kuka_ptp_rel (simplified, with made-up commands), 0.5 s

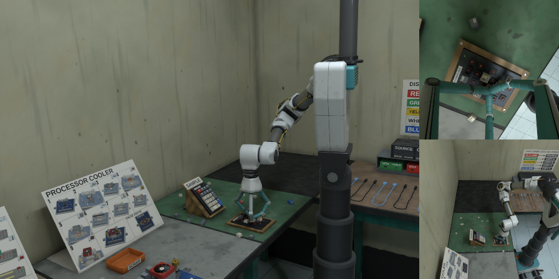R joints 53 43 -105 126 43 -77 -72, 328 -100 6, 0 0 -100, -96 26 1, 0, tips 0 -3 166, 5 3 167, -6 4 167. Torso joints 505. Base. Camera -156 1266 724, 42 -88 -24, -91 -42 -6

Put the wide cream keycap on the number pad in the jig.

PTP_REL {A1 0.25, A2 0.19, A3 0.19, A4 0.53, A5 0.30, A6 -0.37, A7 0.05}
